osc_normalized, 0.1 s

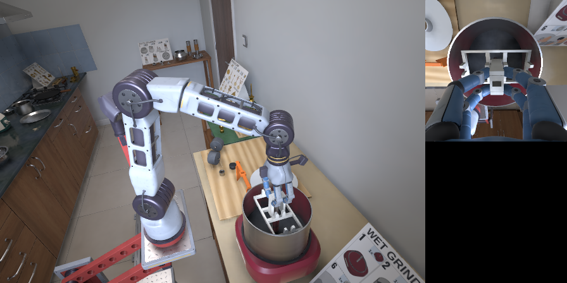R 677 -205 284, 1 -1 -100, 0 -100 1, 17, tips 18 -15 146, 18 18 146, -18 17 146, -18 -16 146. Base. Camera 419 -671 870, 14 81 -56, 96 -25 -12

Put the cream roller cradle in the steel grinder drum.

[0.000, 0.000, -0.004, 0.000, 0.000, 0.000, 0.96, 0.000, 0.000, 0.000, 0.000, 0.000, 0.000, 0.000, 0.000, 0.000, 0.000, 0.000, 0.000, 0.000, 0.000, 0.000]
